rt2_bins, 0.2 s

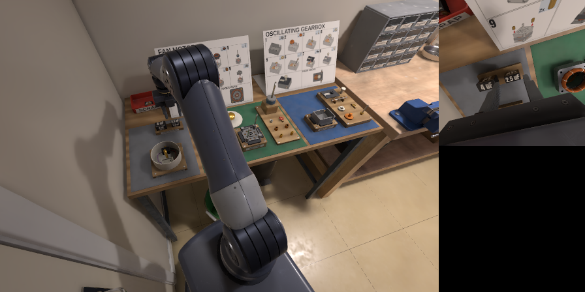R 646 -16 80, -1 -1 -100, -21 -98 1, 47. Base. Camera 6 117 677, 53 -30 -80, -49 -87 0

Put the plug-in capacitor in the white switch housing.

0 128 128 115 128 128 128 150 128 128 128
